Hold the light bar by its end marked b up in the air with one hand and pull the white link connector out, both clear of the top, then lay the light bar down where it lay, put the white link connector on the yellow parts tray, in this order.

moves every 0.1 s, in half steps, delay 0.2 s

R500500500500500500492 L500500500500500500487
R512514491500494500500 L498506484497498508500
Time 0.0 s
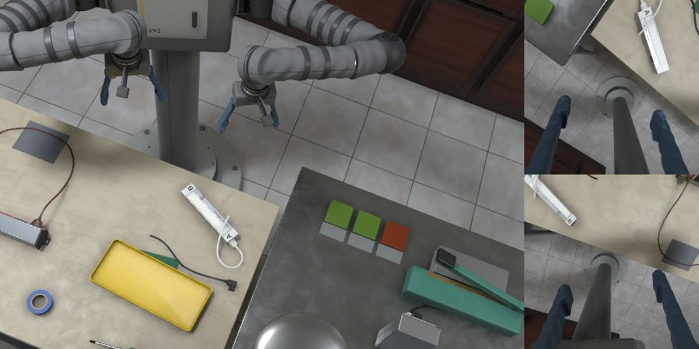C563 R454832460500600500401500485124e373786453 L528844453500600500401500484124e606794479

R527538477500484500484 L492516458493494520475
R547564460500478500500 L490528429488490530500
R560582451500474500483 L486536407488490535462
R567592446500474500500 L483538395487490537500
R570596443499472498492 L483540389485490538487
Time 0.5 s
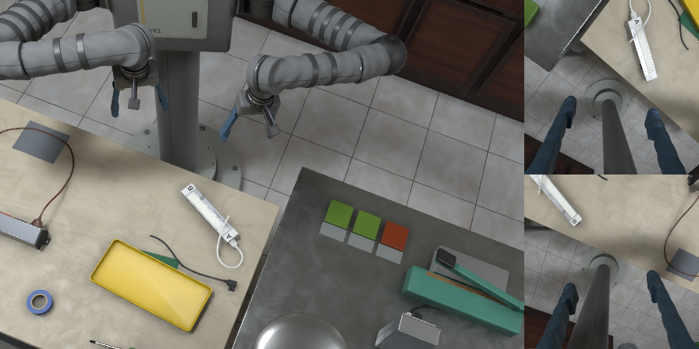C563 R460840456500600501403500475103e376788450 L526848445488599495403487481095e608798481

R572596442497474499500 L484540386485488538500
R572596442497474499491e565552473 L484540386485488538486
R571596440497472499500e567554474 L484540386482488537500
R571598440499472498492 L484540386482488537487
R568594444497472499500 L483538391482488537500
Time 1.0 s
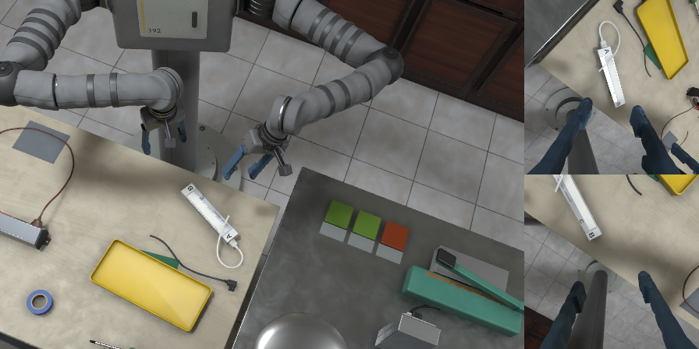C563 R475861443499600501410500456083e391798443 L522857420461591485412458476060e611812482

R567592446497474499500 L485536394485488538495
R556584455497474497500 L486532409485490538500
R540576465499474496500 L487526421485488538500
R523556481499478498500 L490516446486490529500
R512530491497488499497 L495508470
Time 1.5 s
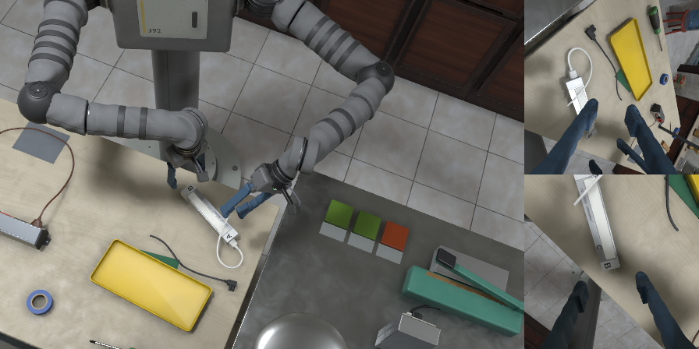C563 R489882431499600501422500438075e406808439 L519865397440574472430433475043e609825482

L500502489495498508500
hold
R499500498
hold
L498500501
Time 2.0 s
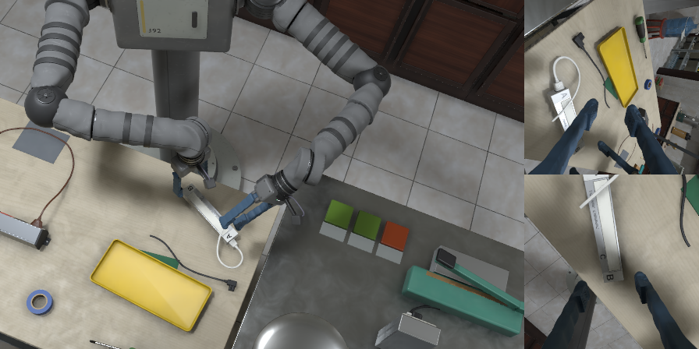C563 R492887429500600500427500432072e409812439 L518866392433566466438425476043e608831483

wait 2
R498524501e498522501
R498546501502500499500
R498562501
R498562501
R498554501
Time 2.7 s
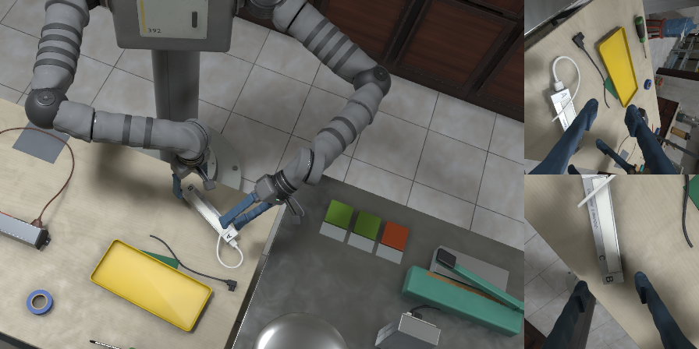C563 R491891429500600500427500432072e409815439 L518866392433566466439425476043e609831483

R498542501
R500524500
hold
hold
R500500500500500500460
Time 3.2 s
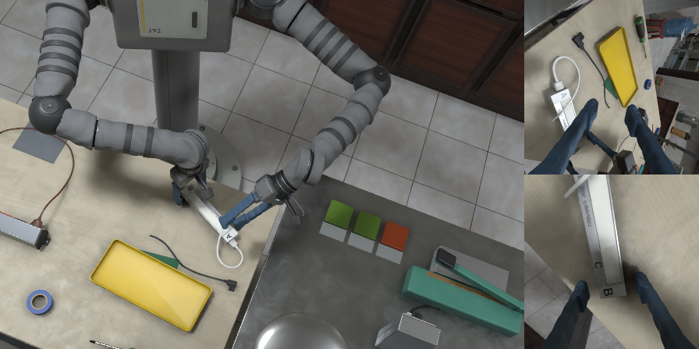C563 R491902429500600501427501432072e409821439 L518866392433566466439425476043e609831483

R500500500500500500460
R500500500500500500460
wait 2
R500500500500500500460
R500500500500500500490
R498500501500500500490
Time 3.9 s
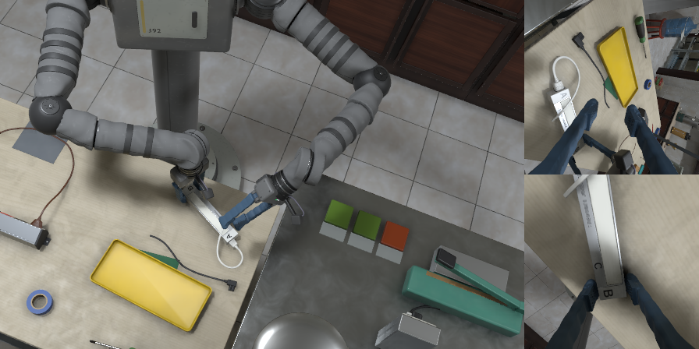C563 R491902429500600500427501432039e409822439 L518866392433566466439425476043e609831483

R498500501500500500490
hold
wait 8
R502474499503504497500 L503502497497496508500
R500446500506506493500 L506502493492494518500
R497414497511512485500e458478501 L510504492490492525500
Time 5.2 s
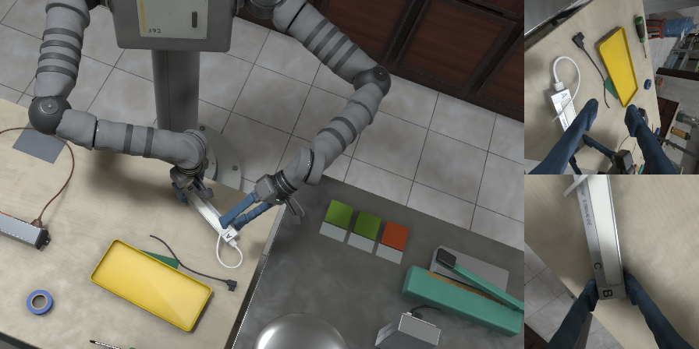C563 R491902429500600500427500432039e409822439 L518866392433566466439425476043e609831483

R490400495515516479500e440482506 L511502489489492528500
R478400487518520476500 L511502489490492530500
R470410484520520473500 L511502489490492530500
R468426484520518473500 L511502489490492530500
R473440485518518476500 L509502490489492528500
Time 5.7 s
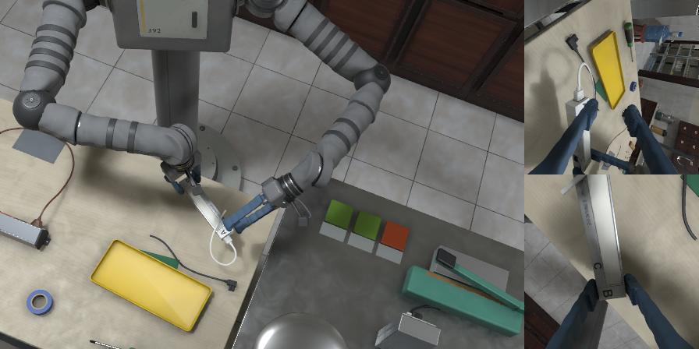C563 R489885428512599508421515440039e400817440 L520867390425551458454414479043e611838489

R483462489513512484500 L508502493492494518500
hold
R497496499
R500500500499500498500
hold
